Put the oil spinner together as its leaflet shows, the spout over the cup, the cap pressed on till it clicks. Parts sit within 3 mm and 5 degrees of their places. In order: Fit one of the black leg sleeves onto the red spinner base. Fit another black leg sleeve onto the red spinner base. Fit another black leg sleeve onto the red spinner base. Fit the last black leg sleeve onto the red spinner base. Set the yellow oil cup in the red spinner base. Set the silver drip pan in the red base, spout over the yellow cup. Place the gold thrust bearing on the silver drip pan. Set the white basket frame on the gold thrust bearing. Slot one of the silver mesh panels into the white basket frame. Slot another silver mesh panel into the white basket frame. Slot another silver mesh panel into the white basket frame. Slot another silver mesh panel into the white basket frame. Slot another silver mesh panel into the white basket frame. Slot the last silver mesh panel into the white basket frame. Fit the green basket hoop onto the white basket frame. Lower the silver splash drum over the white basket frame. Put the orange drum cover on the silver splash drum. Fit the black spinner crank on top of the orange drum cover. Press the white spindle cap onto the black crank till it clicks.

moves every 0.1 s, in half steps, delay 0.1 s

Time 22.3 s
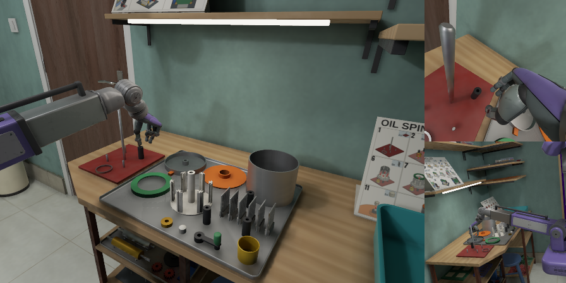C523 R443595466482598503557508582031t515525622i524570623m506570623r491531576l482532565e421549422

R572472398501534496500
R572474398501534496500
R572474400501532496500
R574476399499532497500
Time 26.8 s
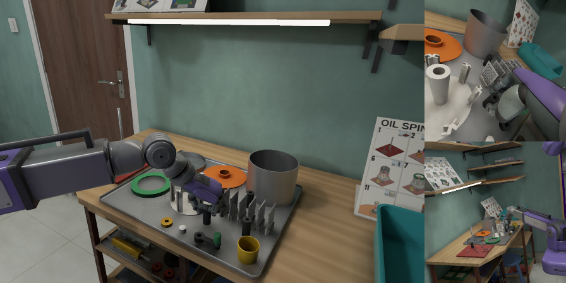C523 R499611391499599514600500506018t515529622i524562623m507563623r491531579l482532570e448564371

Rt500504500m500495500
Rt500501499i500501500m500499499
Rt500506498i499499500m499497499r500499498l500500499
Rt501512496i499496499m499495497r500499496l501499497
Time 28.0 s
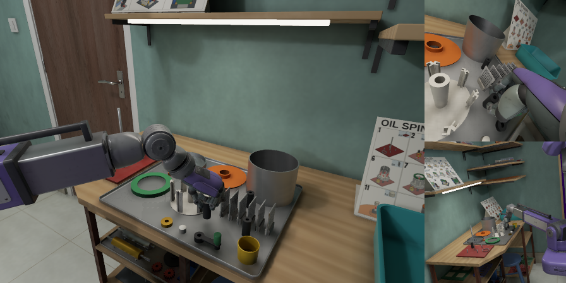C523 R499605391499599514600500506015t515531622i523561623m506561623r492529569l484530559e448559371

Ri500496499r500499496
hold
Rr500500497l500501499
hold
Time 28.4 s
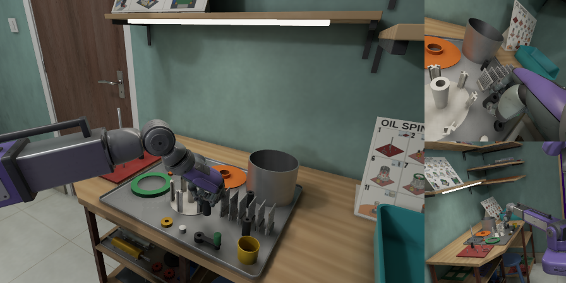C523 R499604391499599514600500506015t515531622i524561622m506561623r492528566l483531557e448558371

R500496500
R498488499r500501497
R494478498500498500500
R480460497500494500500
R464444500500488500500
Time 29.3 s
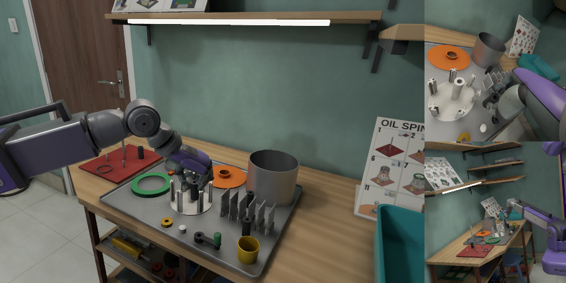C523 R484588395497599513597500525015t515531622i524561623m506561623r492529564l483531556e437546370

R410482574500466500500
R414490582502468501500
R417498585501468503500
R416502587501468503500
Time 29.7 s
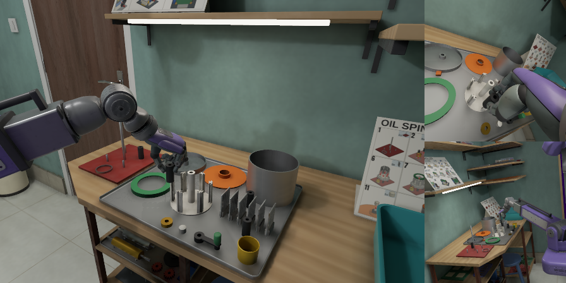C523 R466586410494599512589500545014t515532622i524561623m506561623r492529564l483531556e425544378

R418506588501468503500
R419508590500468500500
R419510590500468500500
R419510590502466501500
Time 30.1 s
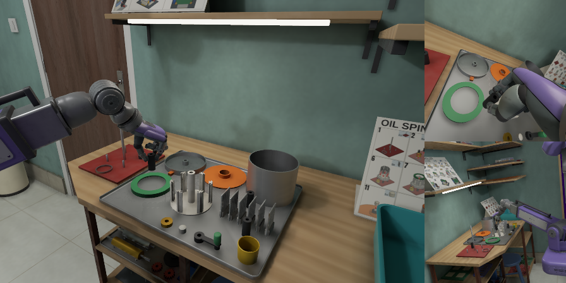C523 R452588425492599510579500561014t515532622i524561623m506561623r492529564l483531556e415546389

R420510588501466503500
R420512588501466503500
R420514588501468503500
R424516583502470501500
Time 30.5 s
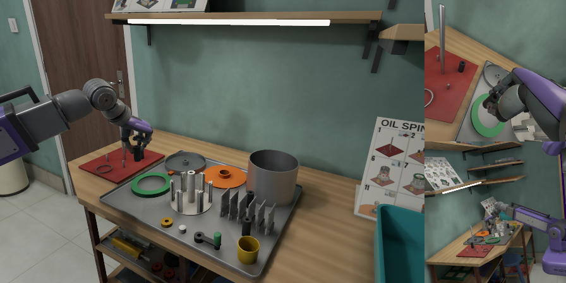C523 R435590445489599507561501579014t515532622i524561623m506561623r492529564l483531556e408547401

R433518576502472501500
R440522568502474501500
R454528552502480501500
R466532537500486500500
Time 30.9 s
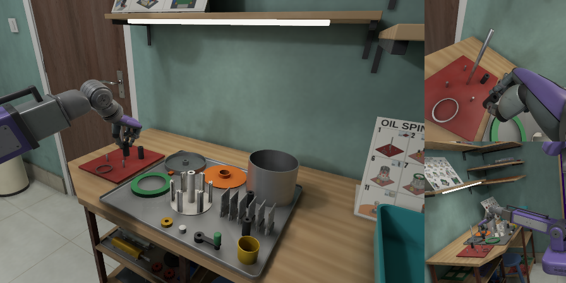C523 R423595458488599505547501588014t515532622i524561623m506561623r492529564l483531556e402551411

R480528520499492502500
R490520511
R497510501502498501500
hold
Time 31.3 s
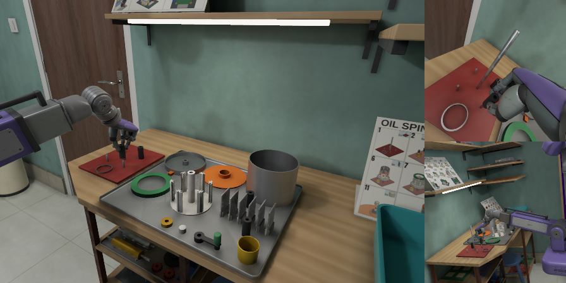C523 R420599461488599504543501590014t515532622i524561623m506561623r492529564l483531556e401555414

hold
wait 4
R501498498
Rt500511496i499494498
hold
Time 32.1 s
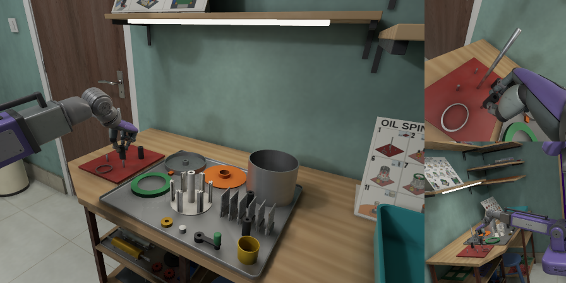C523 R420599461488599505543501590014t515532621i524561622m506561623r492529564l483531556e401555413

R501498498
hold
hold
R501502498503500499500
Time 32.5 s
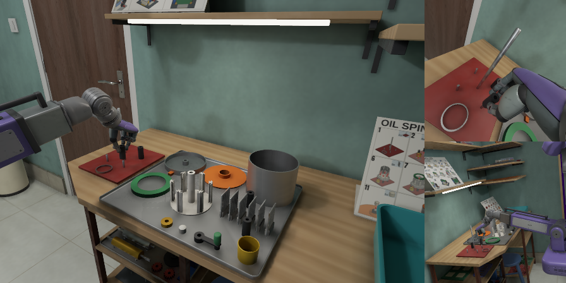C523 R420599461488599505543501590014t514532621i524561622m506561623r492529564l483531556e401555413

R499504497
R499508497503500499500
R498510499503500499500
R500510500
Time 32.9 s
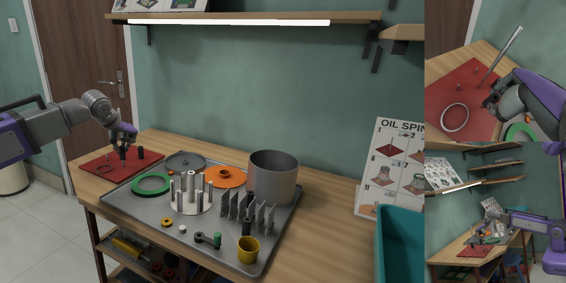C523 R420601461489599507543499590014t514532621i524561622m506561623r492529564l483531556e401557412

R501510498
R501510498
R501510498
R501510498
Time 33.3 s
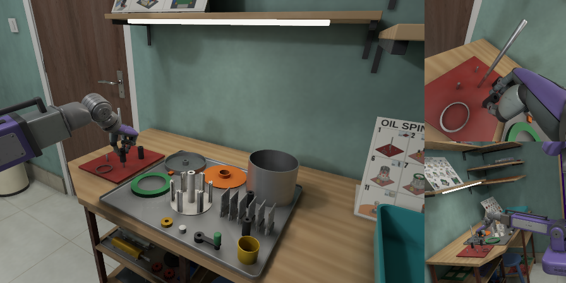C523 R420604461489599507543499590014t514532621i524561622m506561623r492529564l483531556e401559412

R501510498
R499510497
R499510497
R499510497
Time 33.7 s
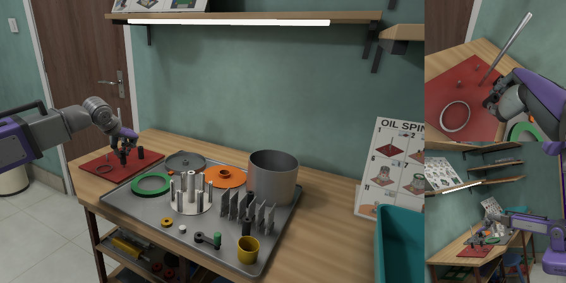C523 R420606461489599507543498590014t514532621i524561622m506561623r492529564l483531556e401561412

R501510498
R500510500
R500510500
R501508498
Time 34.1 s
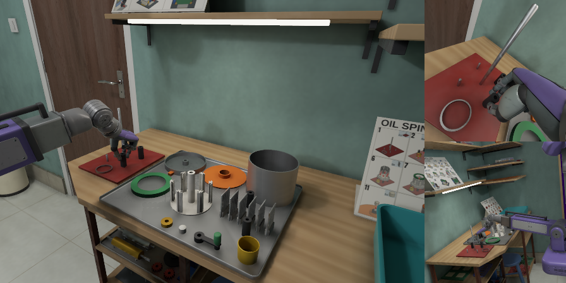C523 R420608461489599507543499590014t514532621i524561622m506561623r492529564l483531556e401562412

R501506498
hold
hold
hold
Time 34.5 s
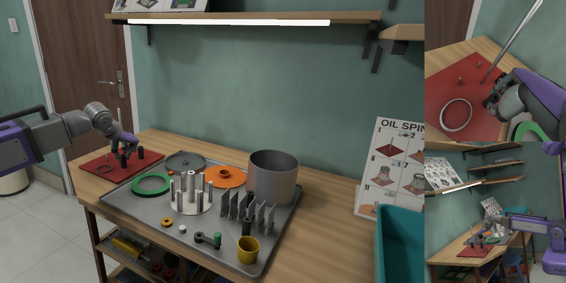C523 R420609461489599507543498590014t514532621i524561622m506561623r492529564l483531556e401563412

Rt501506499i499497500m500497499r500500499
Rt500501500i500501500m500499500r500500501l500500501
Rt500499500m500501500r499500500l500500499
Rr500500499l500500499
R501496498t500499499i500501499m500501499r500500499l501500500
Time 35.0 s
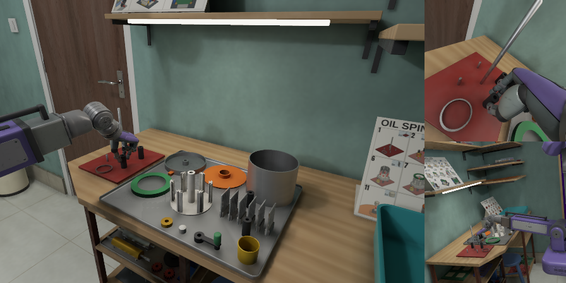C523 R420609461489599507543498590017t514530622i524562623m506562623r492529565l483531556e401563412

R501492498m500501500l500500501
R501480498t500495500i500505500m500505500r500500501
R503466497500502500500i500507500m500508500r500501505l500499505
R513452488500508500500i500506500r500501506l500500506
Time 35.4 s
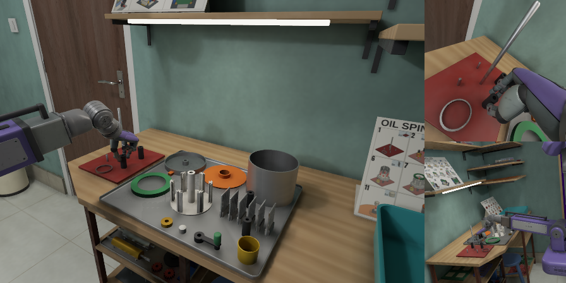C523 R420607461489599507543498590024t514527621i524566623m506566623r492529565l483531556e401560412

R528448476498514499500i500503500l500501510
R548452460499524497500t501499500m501501500r500501503l500501505
R566460445499532497500i500501499r499501503l500500505
R578468436499538497500r499501503l500500505
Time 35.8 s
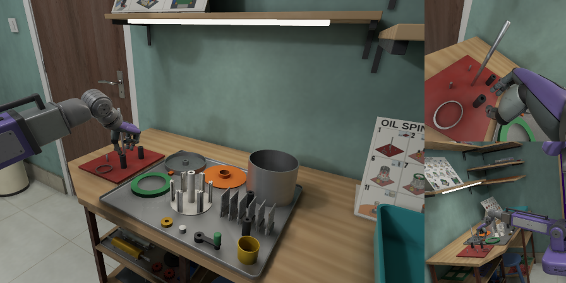C523 R429596454491599508556499583031t515525621i524570623m506571623r492530573l482531565e404553407

R583472434497540497500r499501503
R583474434497542497500r500501503
R583476434497542497500l500501502
R584480432496542499500r500500501
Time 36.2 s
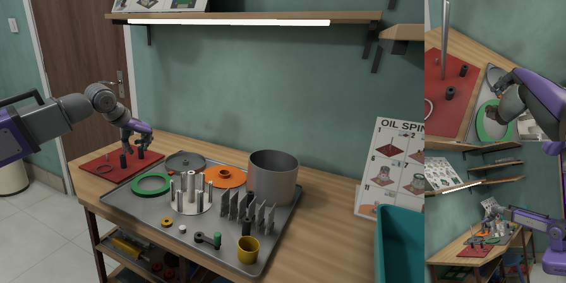C523 R443592443494599509574499567031t515524621i524571623m507571623r491531577l482531569e410549401

R585480433496542499500
R585480433497540497500l500501501
R585482433497540497500
R586486431494542498500
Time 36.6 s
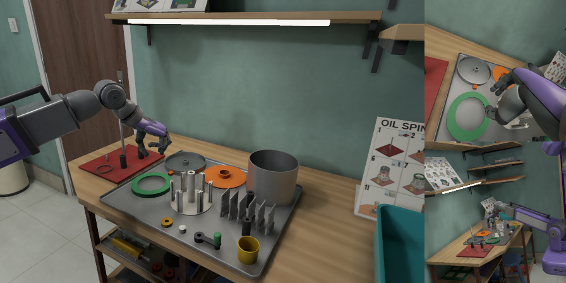C523 R462588428497600508591499541031t515524621i524571623m507571623r491531578l482532570e420545395

R586490431494542498500
R586492431496542499500
R585496433496540499500
R587500433496540499500
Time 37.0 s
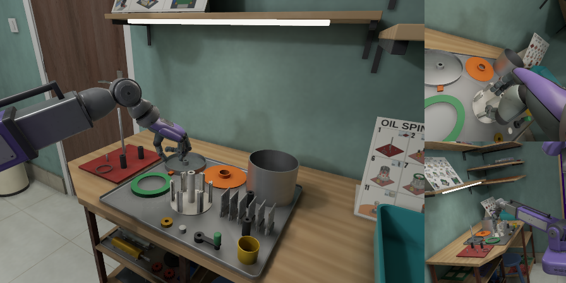C523 R479586415499600506599500514031t515524621i524571623m507571623r491531578l481532570e431543392

R587502433494542498500
R586506431496542499500
R585508435496542501500
R585510433496542501500
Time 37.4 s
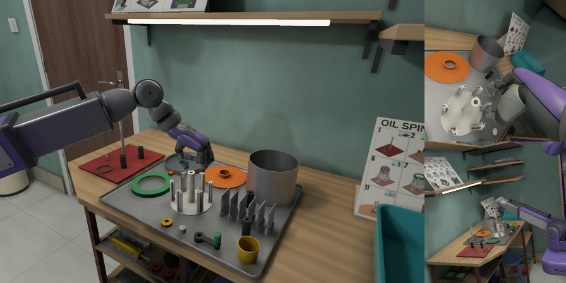C523 R496587402500600504599500486031t515524621i524571623m507571623r491531578l481532570e446543389

R584512437496542501500
R582516438496540499500
R579520439496540501500
R574526441496538501500
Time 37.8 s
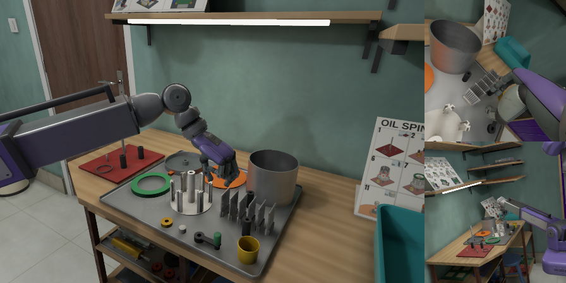C523 R512590389500600502591501459031t515524621i524571623m507571623r491531578l481532570e462545387

R567532448496534501500
R553536459498526499500
R537538473498520499500
R519532483498512499500
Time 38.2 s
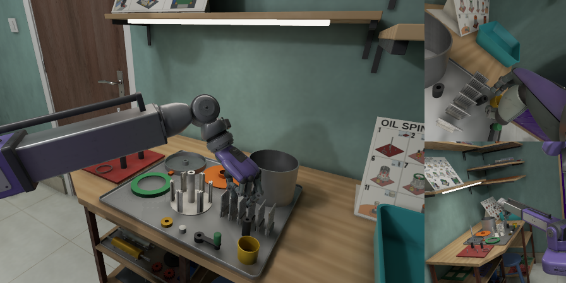C523 R522596382500600501583501444031t515524621i524571623m507571623r491531578l481532570e475551385

R510520491
R501508496
hold
hold
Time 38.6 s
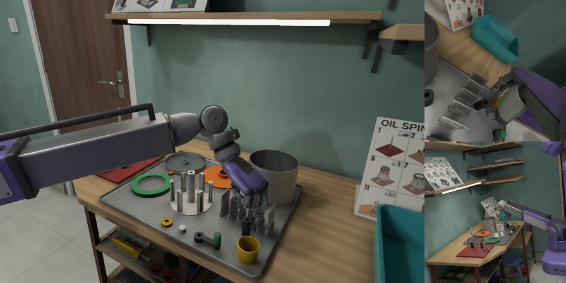C523 R524600380500600500580500441031t515524621i524571623m507571623r491531578l481532570e476553385

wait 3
R498498499
hold
hold
R498506499500502500500
R498516499
R498528499
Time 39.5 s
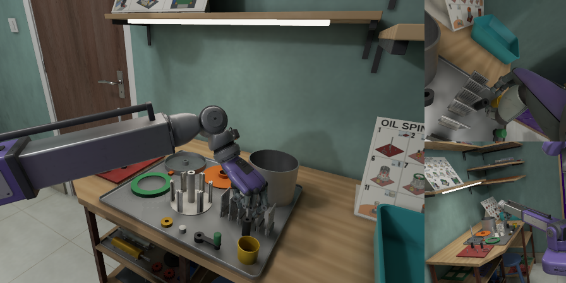C523 R524602380500600500580500440031t515524621i524571623m507571623r491531578l481532570e476555385

R498536499
R498538499
R498534499
R498522499
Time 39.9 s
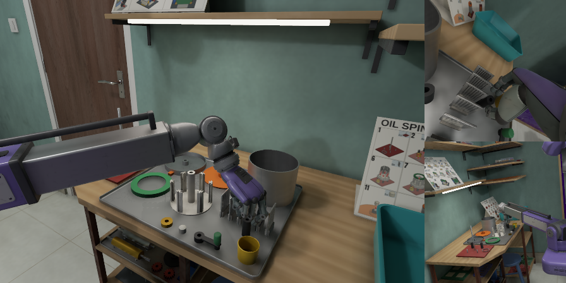C523 R524609380500600500580500440031t515524621i524571623m507571623r491531578l481532570e476561385

R498512499
R498506499
hold
hold
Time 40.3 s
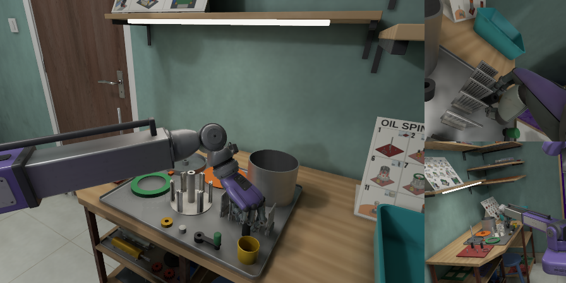C523 R524611380500600500580500440031t515524621i524571623m507571623r491531578l481532570e476563385

hold
Rt500502500i500498500m500497500
Rt500504500i500497500m500495500
Ri500497500
Rt500503500i500497500m500495500
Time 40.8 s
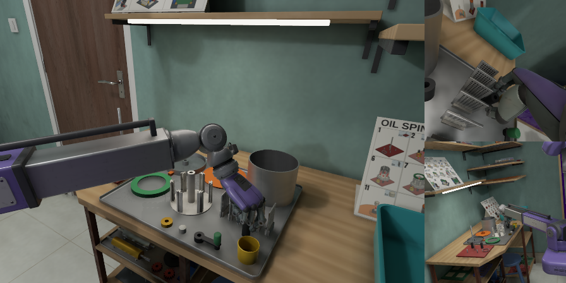C523 R524611380500600500580500440024t515528621i524568623m507566623r491531578l481532570e476563385

Rt500503500i500497500m500495500
Rt500503500i500497500m500495500
Rt500503500i500497500m500495500
Rt500503500i500497500m500495500
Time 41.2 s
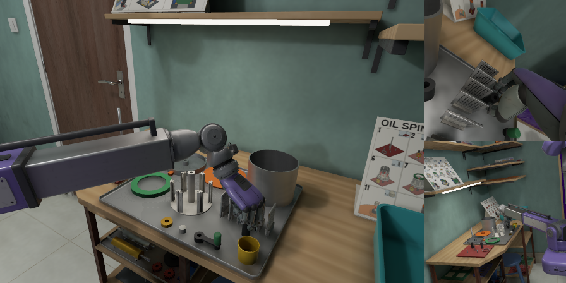C523 R524611380500600500580500440017t515530622i524564623m507561623r491531578l481532570e476563385

Rt500499500i500496500m499500500
hold
Rt500501500i500501500m500498499
Rt500508499i500499500m500495499r500500499l501500500
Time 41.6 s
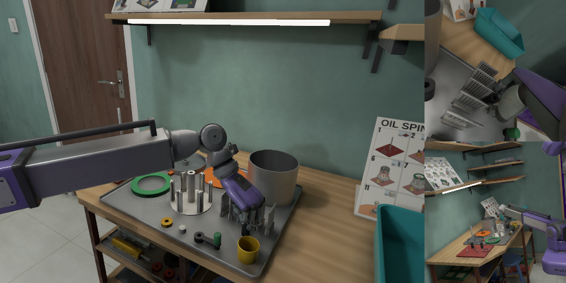C523 R524611380500600500580500440017t515529622i524562623m506560623r491531578l481532570e476563385

Rt501512497i499496499m500493498r500499496l501499496
Rt501512496i499495499m500493497l502499496
R498496499t501512496i499493499m500492497r500499496l502499496
R498492499r500499496l502500496
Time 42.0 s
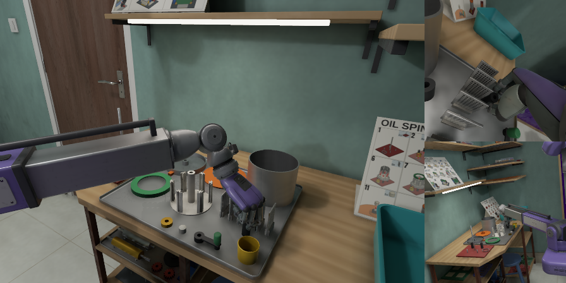C523 R524611380500600500580500440013t516532622i524562623m507558623r491530575l483531566e476563385

R498480499t500512496m499492497r500499496l501500496
R498468499r500499496l501499496
R498464499i499495499r500499496l501499496
R498468499t501513496r500499496
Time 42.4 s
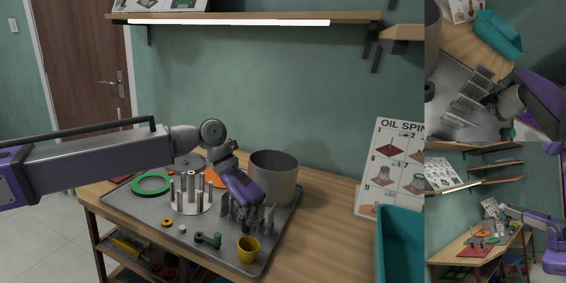C523 R524606380500600500580500440013t515531622i524561623m506558623r492529570l484530560e476559385

R500478500r500499496l500500498
R500488500r500500496
hold
Rr500500496l500501499
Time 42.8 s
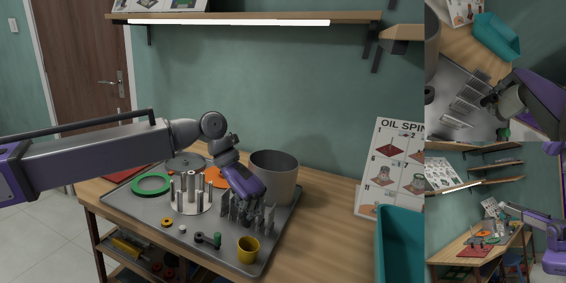C523 R524604380500600500580500440013t515531622i524561623m506557623r492528565l483531557e476556385

hold
R498496499
R494490500
R487480502
R469466508500496500500
R450454516500494500500
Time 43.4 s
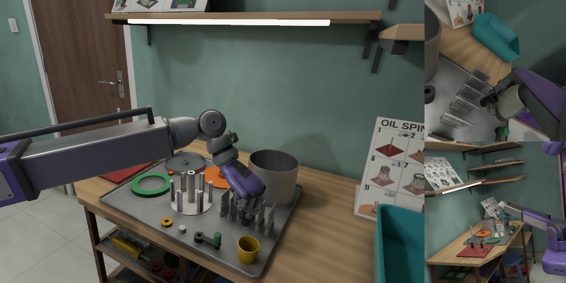C523 R522601381500600500580500440013t515531622i524561623m506557623r492528565l483531556e474554386

R426450524500490500500
R408454533500488500500
R397460538500486500500t501515495i499494499r500501498
R392468540500486500500
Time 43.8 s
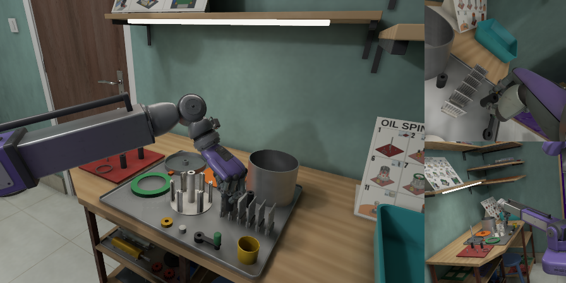C523 R508592386500600500584499446013t515531622i524561623m506557623r492528565l483531556e457547389

R393474545501484503500
R392480548501484503500
R393482551499484502500
R392486553499486502500
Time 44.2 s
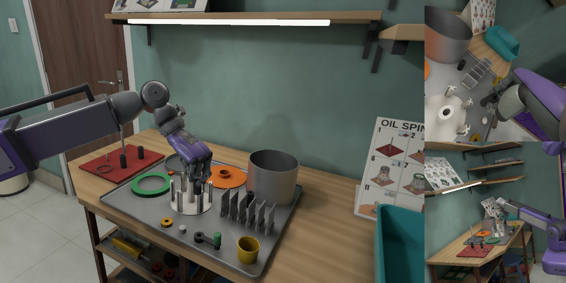C523 R484587396500600500590499456013t515532622i524561623m506558623r492529564l483531556e436544393

R395490556499486502500
R396494559501486503500
R397498563502484501500
R399500564502484501500
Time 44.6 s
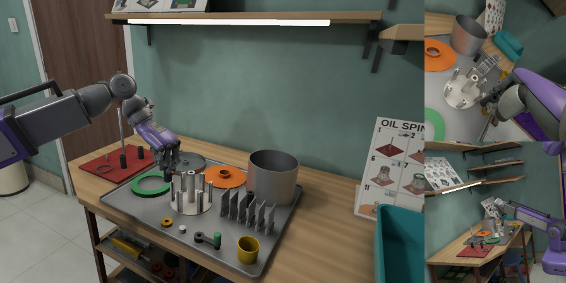C523 R463586408501600500594499465013t515532622i524561623m506558623r492529564l483531556e417543399

R398504566499484502500
R398506566499486502500
R400508566501486503500
R402510567501486503500
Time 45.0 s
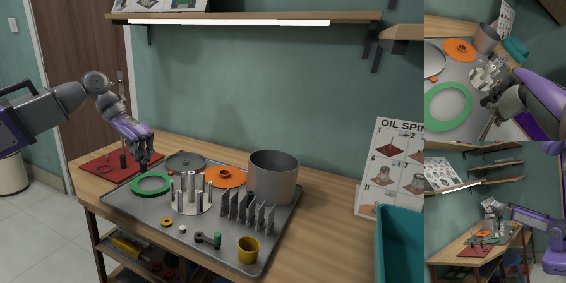C523 R446587419501600499596499474013t515532622i524561623m506558623r492529564l483531556e399545407

R404512568501484503500
R405514570499484502500
R406514573499484502500
R409512578502484501500
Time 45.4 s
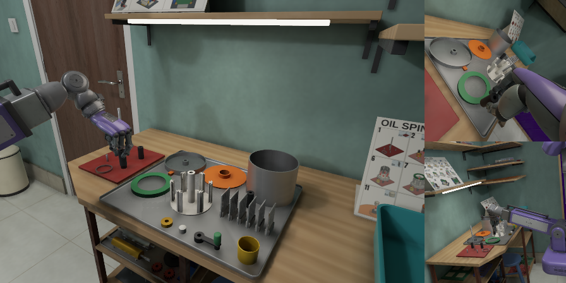C523 R427589433501600499599499484013t515532622i524561623m506558623r492529564l483531556e383547415

R416512582502484501500
R420510588501484503500
R430510594499484502500
R441508596501484503500
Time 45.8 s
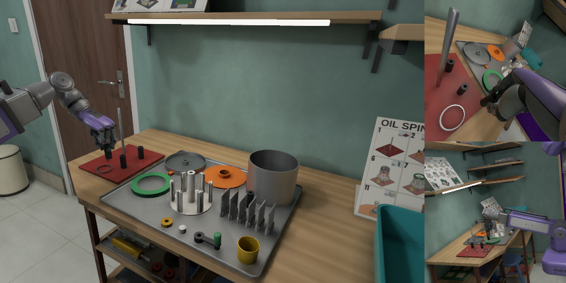C523 R410592449501600499600499494013t515532622i524561623m506558623r492529564l483531556e371549427

R455510592502484501500
R466514583502486501500
R478522567502490501500
R487526548501492503500
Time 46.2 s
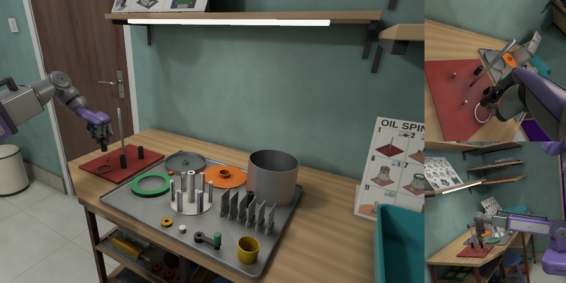C523 R401595468501600499600499505013t515532622i524561623m506558623r492529564l483531556e366551440

R493524527
R496518511t501513496i499495499
R499508502t501510496i499497499m500494497
hold
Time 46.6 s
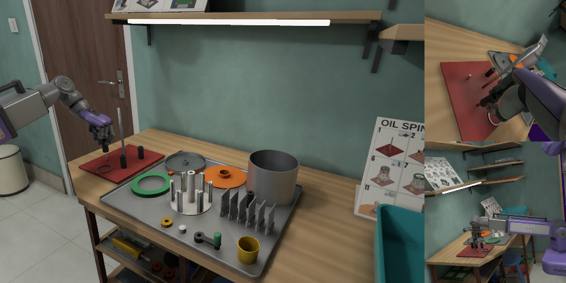C523 R400599472500600499600500507013t515531622i523561623m506558623r492529564l483531556e365554443

hold
Rt500511497
hold
hold
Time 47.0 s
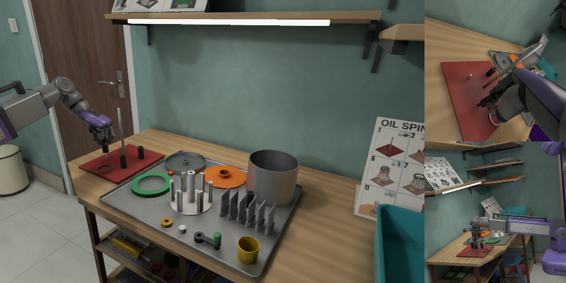C523 R400599472500600499600500507013t515531622i523561623m506557623r492529564l483531556e365554443

hold
R503500497
hold
hold
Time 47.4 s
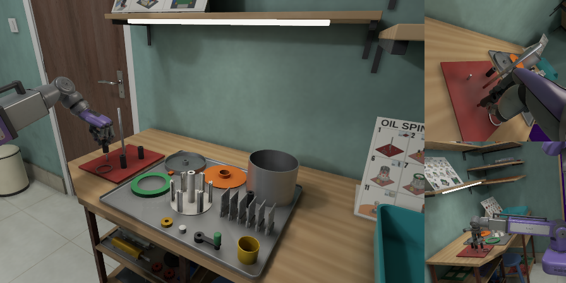C523 R400599472500600499600500507013t515531622i523561623m506557623r492529564l483531556e366554443

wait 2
R503500499
R503504497503500499500
R503508497
R501510496
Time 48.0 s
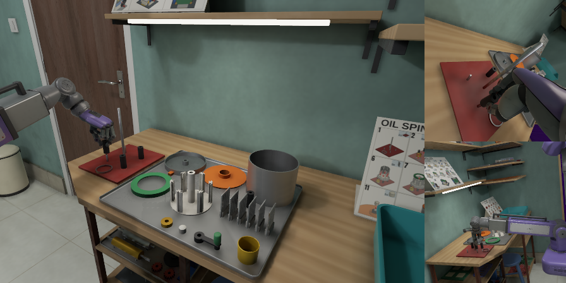C523 R401600472500600500600500507013t515531622i523561623m506557623r492529564l483531556e366555443

R501510498
R501510498
R501508498
R501508498
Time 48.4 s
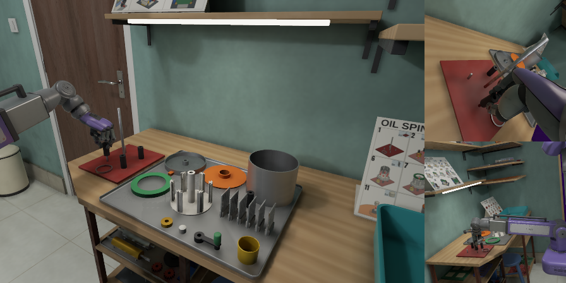C523 R401603472500600500600500507013t515531622i523561623m506557623r492529564l483531556e366557443

R501510498
R501510498
R501510498
R501510498t500512496i500497499m499493497
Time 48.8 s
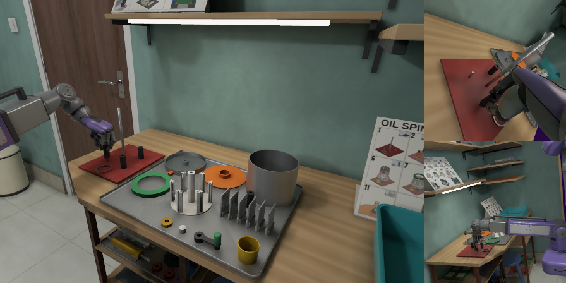C523 R401605472500600500600500507013t515531622i523561623m506557623r492529564l483531556e366559442

R501510498
R501510498t501513496i500496499
R501510498
R501510498
